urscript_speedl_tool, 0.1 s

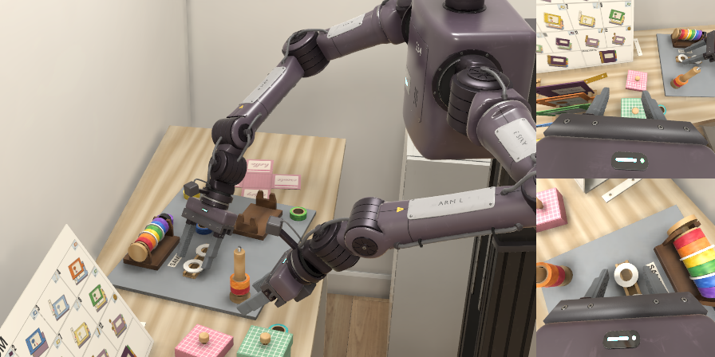R -151 1126 1584, -34 84 -43, -78 0 62, 61. L -19 963 1239, -65 71 27, 38 1 92, 58. Base. Camera 1171, 0 50 86, 100 -1 0

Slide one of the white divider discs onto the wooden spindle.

speedl(in_tool([-0.016, -0.002, 0.034, 0.00, 0.00, 0.00]), a=5) # right
rq_move(113) # right
speedl(in_tool([0.000, 0.000, 0.000, 0.00, 0.00, 0.00]), a=5) # left
rq_move(120) # left
set_base([0.000, 0.000, 0.00])
